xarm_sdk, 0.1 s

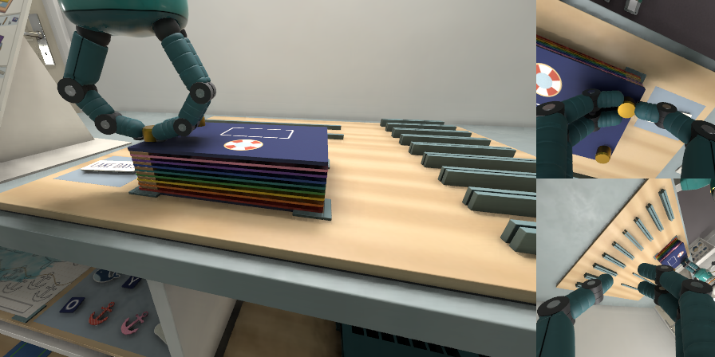R 517 -361 1016, -6 59 -80, -73 52 44, 27, tips 0 -23 145, 12 22 146, -12 21 146. L 362 176 840, 0 -1 -100, -33 94 -1, 11, tips 0 17 130, 12 -10 131, -12 -11 131. Base. Head 13 25. Camera 179 21 895, 88 21 -42, 23 -97 0
right.set_servo_cartesian([516.9, -361.0, 1016.0, 151.1, 23.6, -138.2])
right.set_gripper_position(183)
right.move_thumb(0.0, -22.8, 145.3)
right.move_index(11.5, 21.6, 146.4)
right.move_middle(-11.5, 21.4, 146.2)
left.set_servo_cartesian([361.7, 175.9, 839.7, -179.6, -0.4, -160.8])
left.set_gripper_position(72)
left.move_thumb(0.0, 17.4, 129.7)
left.move_index(11.5, -10.1, 130.8)
left.move_middle(-11.5, -10.7, 131.1)
base.move(0.0, 0.0, 0.0)
head.move(13.3, 24.9)

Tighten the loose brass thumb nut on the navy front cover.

right.set_servo_cartesian([516.8, -360.9, 1016.4, 151.1, 23.6, -138.2])
right.set_gripper_position(181)
right.move_thumb(0.0, -22.9, 145.0)
right.move_index(11.5, 21.7, 146.3)
right.move_middle(-11.5, 21.5, 146.2)
left.set_servo_cartesian([361.5, 176.7, 839.8, -179.7, -0.5, -160.5])
left.set_gripper_position(63)
left.move_index(11.5, -10.2, 130.8)
left.move_middle(-11.5, -10.8, 131.1)
